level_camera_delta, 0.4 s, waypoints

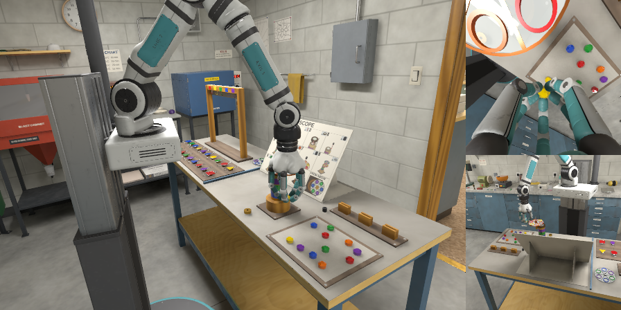R 141 400 765, 0 100 0, 24 0 -97, 17, tips 0 -15 147, 16 -5 146, 10 15 147, -10 13 146, -15 -4 146. Base. Camera 535, -2 32 95, 100 6 0

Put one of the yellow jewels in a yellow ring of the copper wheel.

R459443556500498501485t500509496i489504494m492489493r507491494l511504494
